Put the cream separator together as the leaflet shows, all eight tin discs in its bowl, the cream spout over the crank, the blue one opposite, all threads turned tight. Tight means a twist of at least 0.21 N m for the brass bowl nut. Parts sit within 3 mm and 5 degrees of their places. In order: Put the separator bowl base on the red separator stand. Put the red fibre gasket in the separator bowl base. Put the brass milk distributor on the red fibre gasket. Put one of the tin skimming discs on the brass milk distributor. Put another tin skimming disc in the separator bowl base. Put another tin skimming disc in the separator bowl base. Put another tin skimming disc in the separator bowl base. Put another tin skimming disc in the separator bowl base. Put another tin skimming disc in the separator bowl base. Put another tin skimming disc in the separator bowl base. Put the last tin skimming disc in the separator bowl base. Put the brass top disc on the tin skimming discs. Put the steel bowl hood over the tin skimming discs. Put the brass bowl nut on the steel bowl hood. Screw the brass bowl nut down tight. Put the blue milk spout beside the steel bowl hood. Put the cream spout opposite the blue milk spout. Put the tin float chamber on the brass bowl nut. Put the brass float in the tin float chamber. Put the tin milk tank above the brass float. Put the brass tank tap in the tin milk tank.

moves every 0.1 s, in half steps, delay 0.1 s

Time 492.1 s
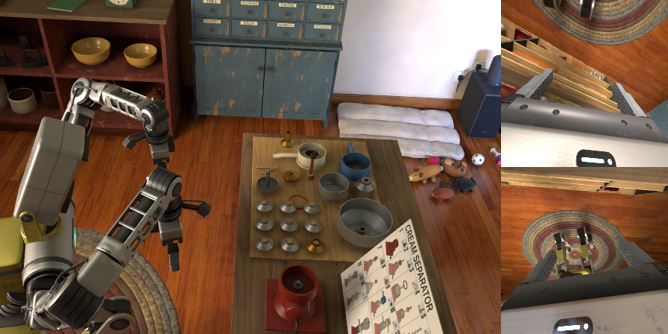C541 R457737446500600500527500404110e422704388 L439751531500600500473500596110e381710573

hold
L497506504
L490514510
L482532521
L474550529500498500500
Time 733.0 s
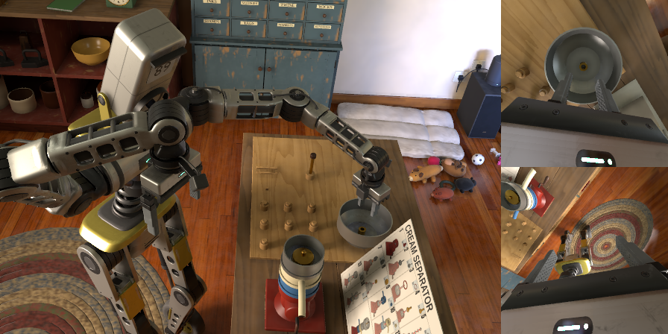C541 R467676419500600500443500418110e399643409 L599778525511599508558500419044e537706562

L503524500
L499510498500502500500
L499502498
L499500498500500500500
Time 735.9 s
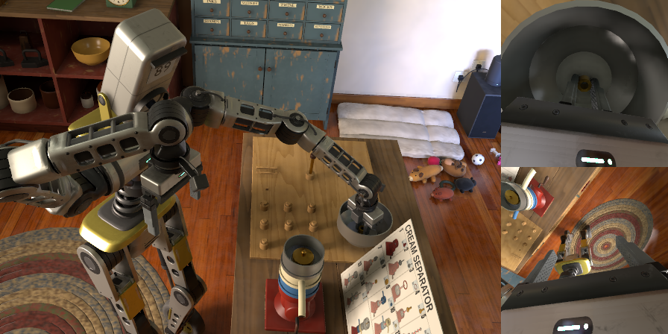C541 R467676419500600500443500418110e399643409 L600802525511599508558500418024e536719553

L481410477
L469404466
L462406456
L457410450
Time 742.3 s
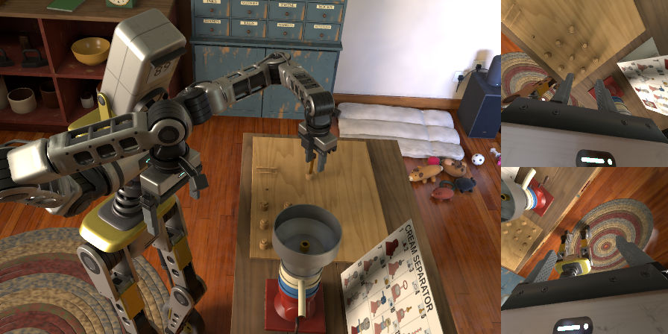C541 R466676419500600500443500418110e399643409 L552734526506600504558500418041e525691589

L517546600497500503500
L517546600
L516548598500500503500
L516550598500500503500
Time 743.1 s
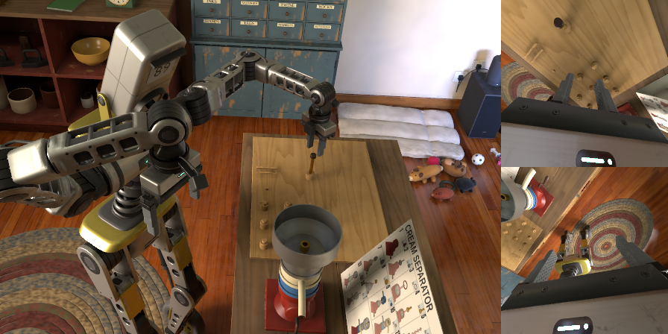C541 R466676419500600500443500418110e399644409 L559755569502600501557500418041e502703612

L516556593
L515558591498500501500
L512558578
L510556556
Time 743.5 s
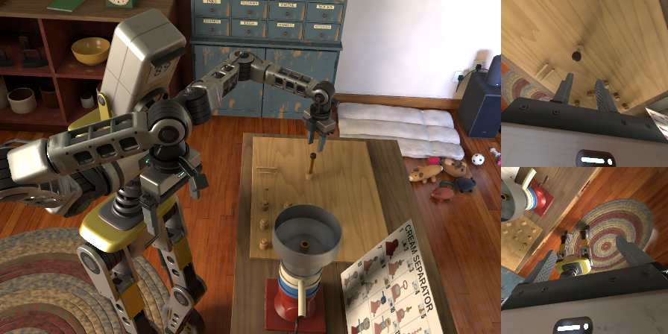C541 R466676419500600500443500418110e399643409 L562767589500600500557500418041e496705615

L507548533500500500500
L503538513
L500524503
hold
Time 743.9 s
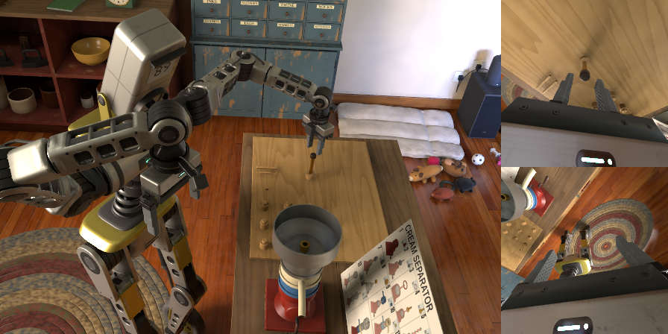C541 R466676419500600500443500418110e399643409 L564776595500600500557500418041e496705615

hold
hold
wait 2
L500510500
L502520499
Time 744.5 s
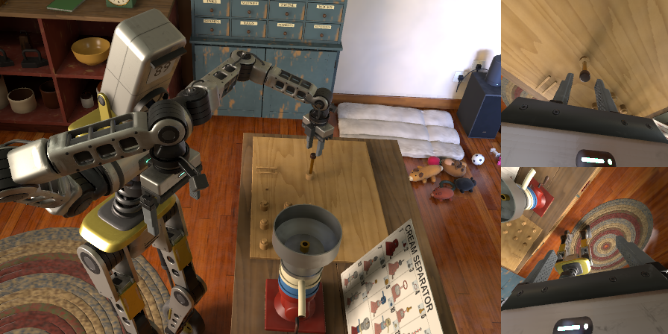C541 R466676419500600500443500418110e399643409 L563777595500600500557500418041e496705615

L502528499
L502530499
L498526501
L498516501
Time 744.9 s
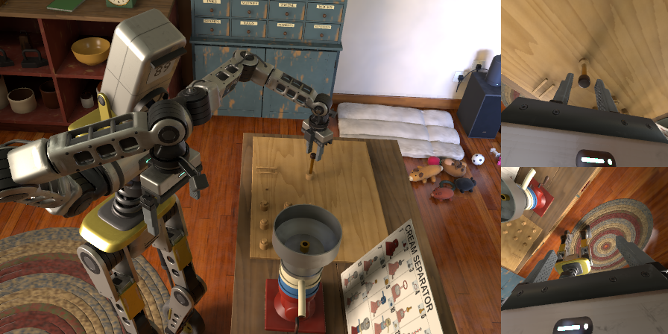C541 R467676419500600500443500418110e399643409 L564783595500600500557500418041e498704614

L500508500
hold
hold
L500500500500498500473
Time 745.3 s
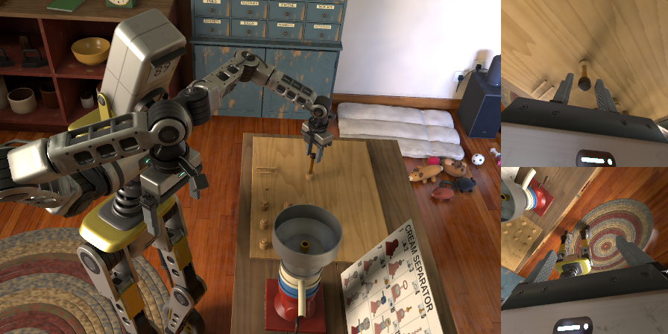C541 R466676419500600500443500418110e399643409 L564785595500600500557500418041e499704614

hold
L500500500500500500500
hold
hold
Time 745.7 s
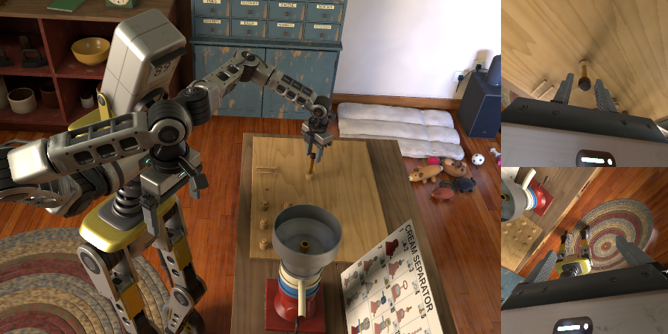C541 R466676419500600500443500418110e399643409 L564785595500600500558500418024e499704614

hold
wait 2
L500486500500500500504
L500470497e493506504
L501448494e485506507
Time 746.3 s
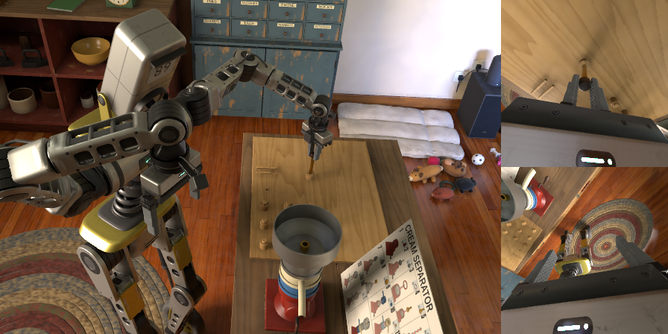C541 R467676419500600500443500418110e399643409 L564783595500600500558500418021e498704614

L505430488e493506504
L513418466
L520416442
L523420424
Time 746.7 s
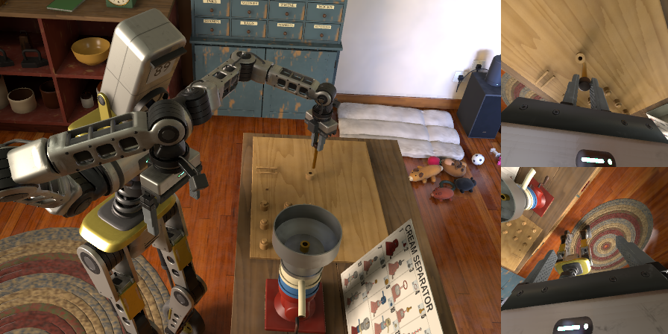C541 R466676419500600500443500418110e399643409 L565767590500600500558500418021e497705614

L521424418
L519428415
L515432411
L511434406
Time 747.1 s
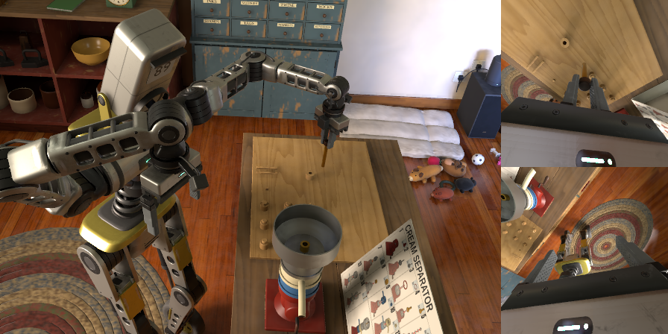C541 R466676419500600500443500418110e399643409 L570751572500600500558500419021e506702609

L508436406
L505436405
L502438405e545468451
L500438405e542464447
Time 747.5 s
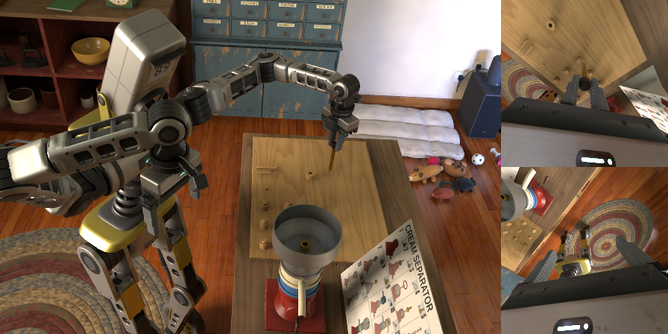C541 R467676419500600500443500418110e399643409 L571738552500600500558500418021e517697600

L497438404e542458440
L494440404
L488440404
L486442403
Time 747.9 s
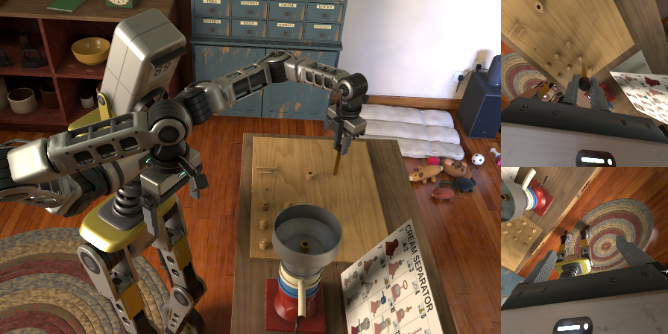C541 R467676419500600500443500418110e399643409 L570724531500600500558500419021e526689587

L484442405
L481444404
L477444402
L473446403e507452420
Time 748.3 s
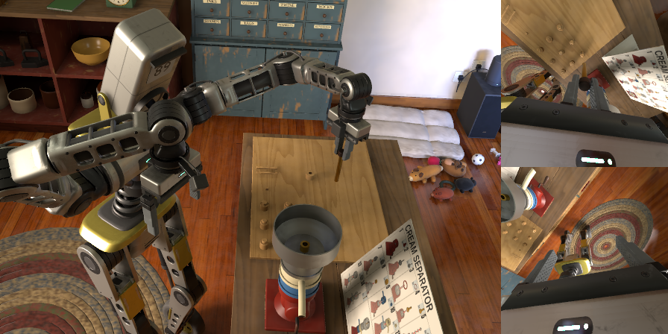C541 R467676419500600500443500418110e399643409 L566712511500600500558500418021e531681572

L471448405e497444420
L467448406e490444418
L463450404e483448416
L460454404e480458413
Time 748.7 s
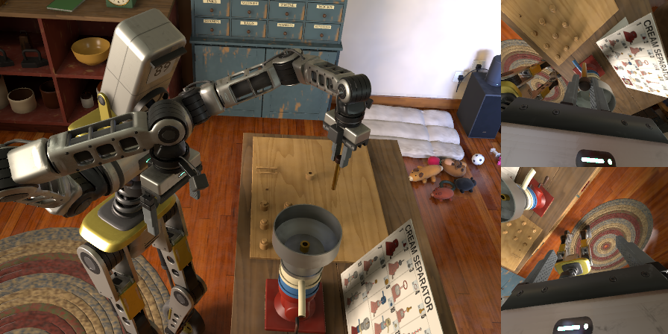C541 R466676419500600500443500418110e399643409 L560701490500600500558500418021e531670554

L456460405e478468412
L448468405
L445478408
L447500419
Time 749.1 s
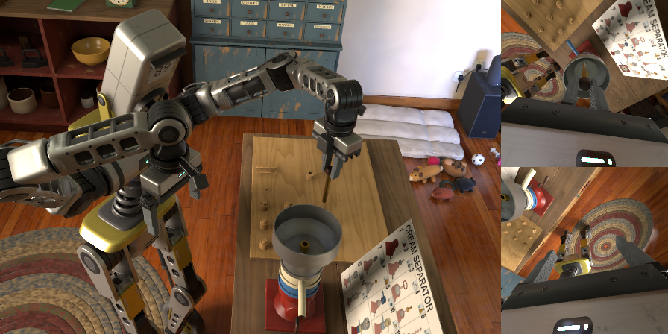C541 R467676419500600500443500418110e399644409 L550693469500600500558500418021e527662535

L454524437
L470552463
L485576481
L495582494
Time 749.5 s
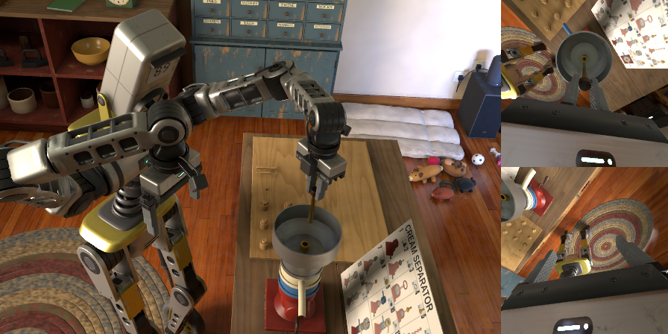C541 R466676419500600500443500418110e399644409 L541700458500600500558500418021e524663525

L499576498
L498556501
L500536500
L500516500
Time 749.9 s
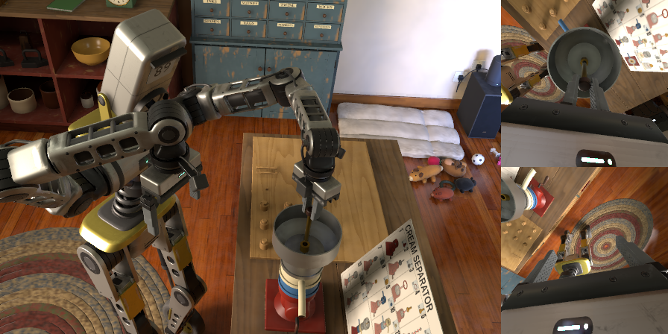C541 R467676419500600500443500418110e399644409 L541714457500600500558500419021e528669528

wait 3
L500500500
hold
hold
L500502500
L500506500
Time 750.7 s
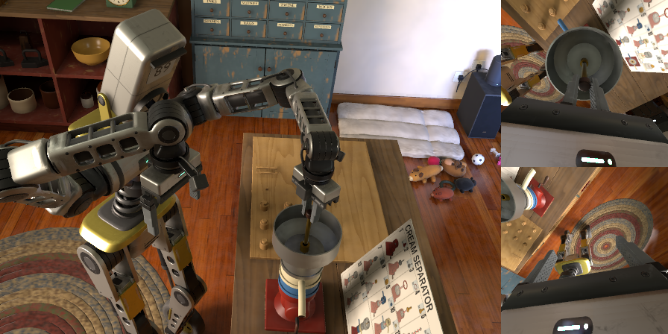C541 R466676419500600500443500418110e399644409 L541716457500600500558500418021e529670528

L500510500
L500512500
L500512500
L500510500
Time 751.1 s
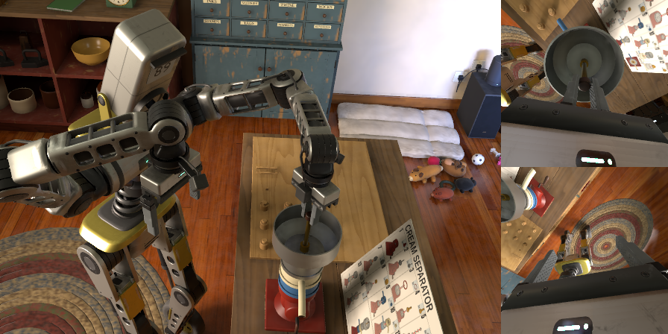C541 R466676419500600500443500418110e399644409 L541718457500600500558500418021e529671528

L500510500
L500512500
L500512500
L500510500
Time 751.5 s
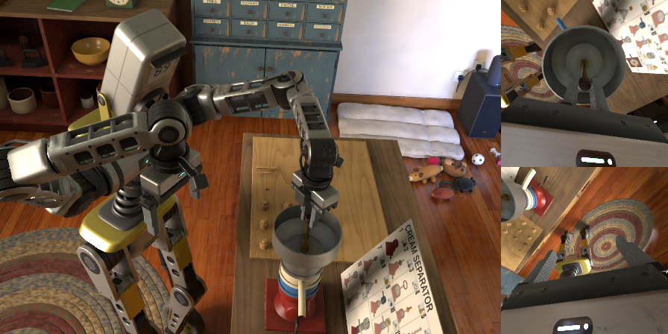C541 R466676419500600500443500418110e399644409 L541721457500600500558500418021e530672528

L500510500
hold
hold
L500500500
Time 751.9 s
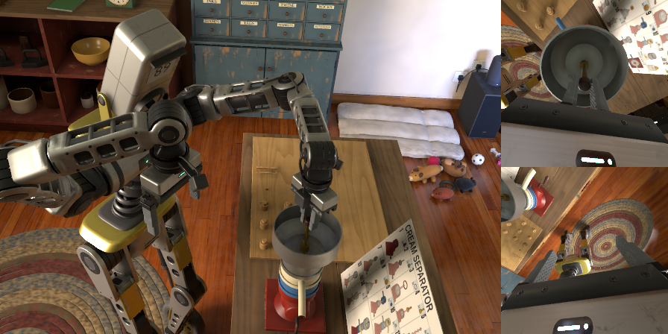C541 R467676419500600500443500418110e399644409 L541722457500600500558500418021e530673528

hold
L500500500500500500519
hold
hold
hold
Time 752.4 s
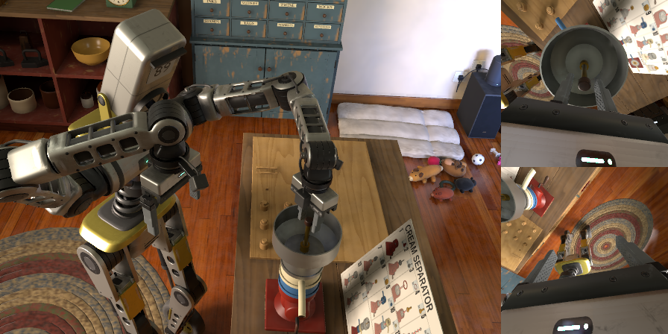C541 R466676419500600500443500418110e399644409 L541722457500600500558500418040e530673528

L500498500
L500488500
L500476500
L499456506
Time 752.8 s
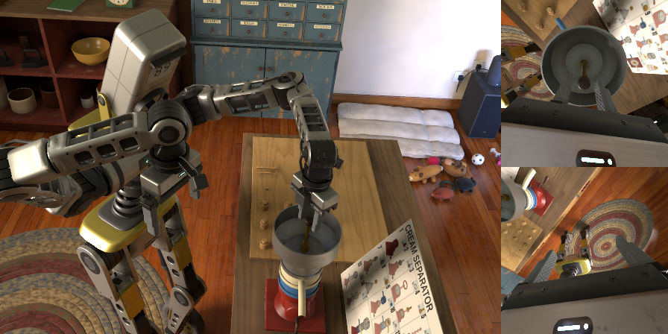C541 R467676419500600500443500418110e399644409 L541721457500600500558500418040e530672528

L497444513
L492448535
L488460561
L484476588
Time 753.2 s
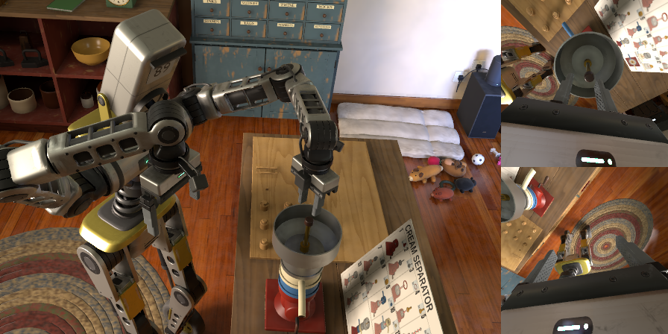C541 R466676419500600500443500418110e399644409 L539710462500600500558500418040e529668531

L480488602
L478496606e502500604
L478502603e497506601
L481504590
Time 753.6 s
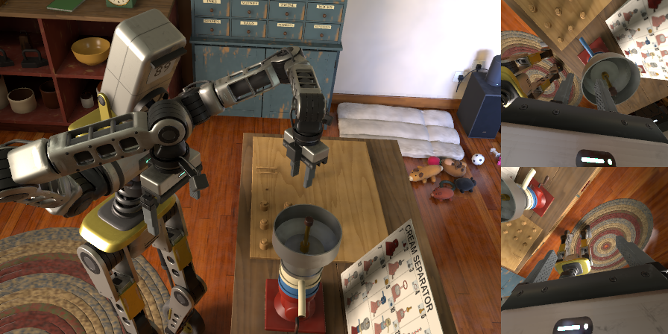C541 R467676419500600500443500418110e399644409 L535708484501600500558499419040e530667552

L485504574
L489502550
L493502532
L497502515
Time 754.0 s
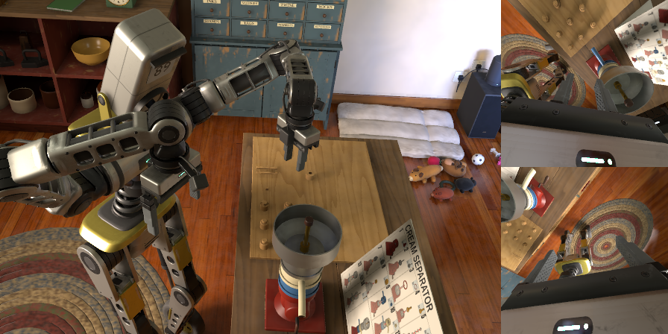C541 R466676419500600500443500418110e399643409 L532708497500600500558499418040e529670567

L499500506
hold
hold
hold
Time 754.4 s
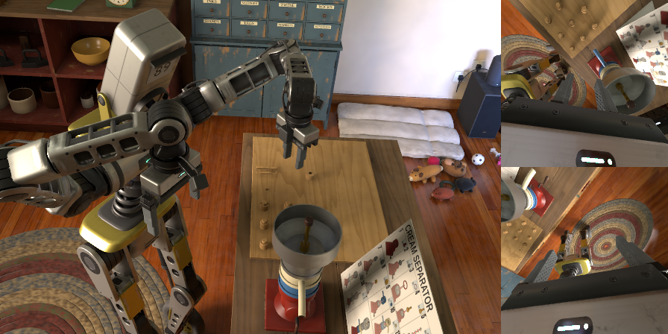C541 R466676419500600500443500418110e399643409 L532709499500600500558500418040e529671569

hold
hold
hold
hold
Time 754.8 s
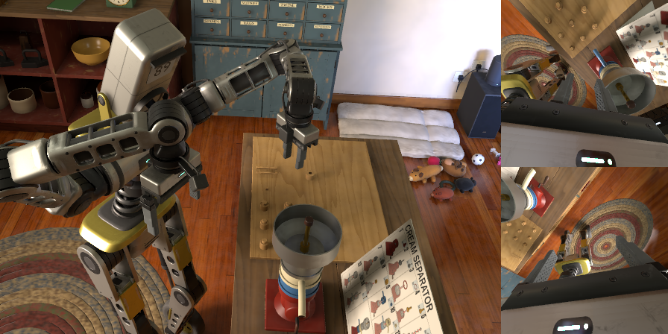C541 R466676419500600500443500418110e399643409 L532709499500600500558500418040e529670569

hold
hold
hold
hold
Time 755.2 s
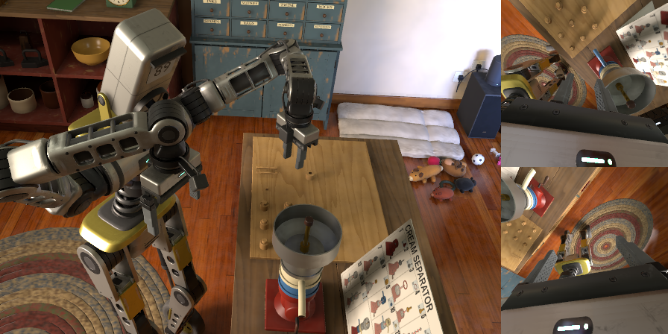C541 R466676419500600500443500418110e399643409 L532709499500600500558500418040e529670569

done
